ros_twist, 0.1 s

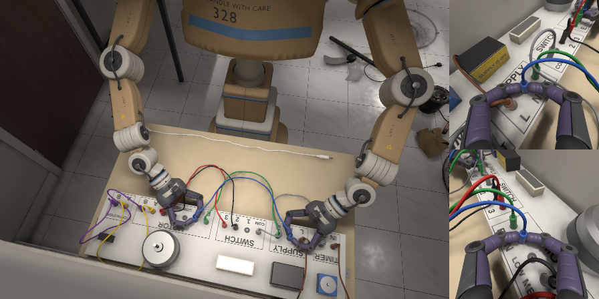R 606 -64 56, 47 68 -57, 85 -53 6, 7, tips 0 -14 130, 0 10 129. L 605 212 55, 52 -61 -60, -78 -63 -4, 7, tips 0 13 130, 0 -11 130. Base. Camera 767 90 890, -44 -12 -89, -20 98 -4

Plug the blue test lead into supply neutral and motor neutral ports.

right_twist: {linear: {x: -0.013, y: -0.010, z: 0.059}, angular: {x: 0.00, y: 0.00, z: 0.00}}
right_gripper: {position: 0.022}
right_thumb: {thumb_x: 0.000, thumb_y: 0.000, thumb_z: 0.000}
right_index: {index_x: 0.000, index_y: 0.018, index_z: 0.001}
left_twist: {linear: {x: -0.014, y: -0.004, z: 0.043}, angular: {x: 0.00, y: 0.00, z: -0.45}}
left_gripper: {position: 0.023}
left_thumb: {thumb_x: 0.000, thumb_y: 0.018, thumb_z: -0.004}
left_index: {index_x: 0.000, index_y: -0.017, index_z: 0.004}
cmd_vel: {linear: {x: 0.000, y: 0.000}, angular: {z: 0.00}}
